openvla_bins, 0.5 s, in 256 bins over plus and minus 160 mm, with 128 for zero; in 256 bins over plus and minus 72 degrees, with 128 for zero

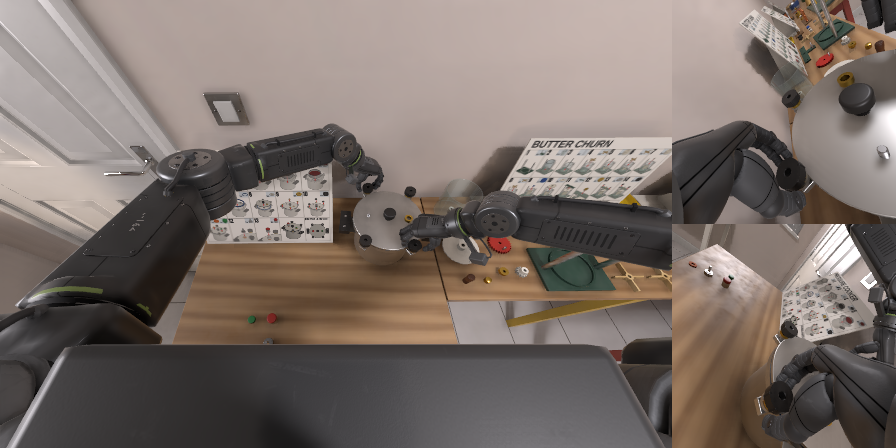R 205 55 572, 1 53 85, -93 -31 20, 36, tips 13 16 104, 20 64 105, 6 65 105, -8 34 55, -18 33 50. L 95 -111 674, -1 53 85, -93 30 -20, 36, tips 12 -16 104, 20 -64 106, 5 -64 105, -8 -34 55, -18 -33 50. Base. Head 0 58. Camera 676, 0 -53 -85

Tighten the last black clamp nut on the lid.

127 128 128 128 84 57 101 128 131 128 128 126 128 128 126 128 128 128 128 128 128 127 128 129 128 128 84 57 99 129 125 128 128 130 128 128 130 128 128 128 128 128 128 128 128 128 128 128 128
